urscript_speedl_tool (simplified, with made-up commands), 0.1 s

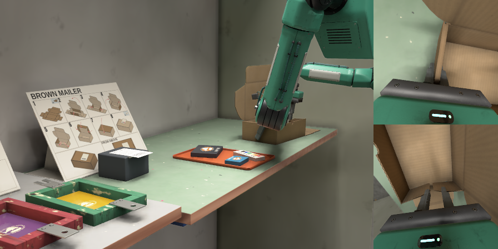R 449 335 2150, -10 99 9, -76 -13 63, 29. L 301 392 1969, -34 89 29, 66 1 75, 10. Base. Camera 418, 0 17 99, 100 0 0

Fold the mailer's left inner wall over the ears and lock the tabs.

right: speedl(in_tool([0.000, 0.000, 0.000, 0.00, 0.00, 0.00]), a=5)
right: rq_move(186)
left: speedl(in_tool([0.000, 0.000, 0.000, 0.00, 0.00, 0.00]), a=5)
left: rq_move(235)
set_base([0.000, 0.000, 0.00])
